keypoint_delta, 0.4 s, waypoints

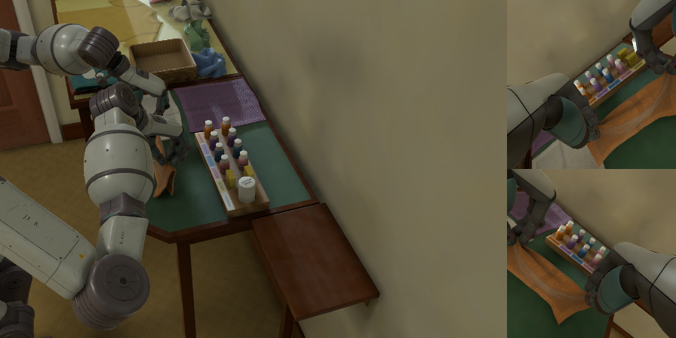R -201 994 1104, -2 100 -1, 88 2 47, 4, tips 21 52 151, 30 72 154, 6 81 153. L -259 997 1279, -1 100 -1, -98 -2 -20, 1, tips 22 -44 154, 30 -65 155, 6 -65 154. Base. Camera 1134, 2 68 73, 100 -3 0

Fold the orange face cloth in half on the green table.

R501498500503500501495500497t502511496i499490497m500500500 L500497500505500501496500500t502480493i499512495m500505498 B500500500
